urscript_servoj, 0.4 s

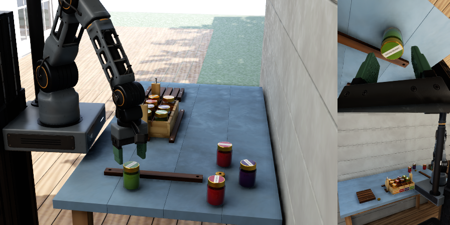R joints 41 24 120 0 36 13, 350 -257 906, 0 0 -100, -81 -59 0, 63. Torso joints 513. Base. Camera 562 -1474 1492, -8 94 -34, 100 8 1
servoj([0.7225, 0.4267, 2.0935, -0.0033, 0.6215, 0.2197])
rq_move(83)
set_torso([0.513])
set_base([0.000, 0.000, 0.0000])

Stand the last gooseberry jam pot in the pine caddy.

servoj([0.7141, 0.4877, 2.0952, -0.0036, 0.5584, 0.2194])
set_base([0.000, 0.000, -0.0003])
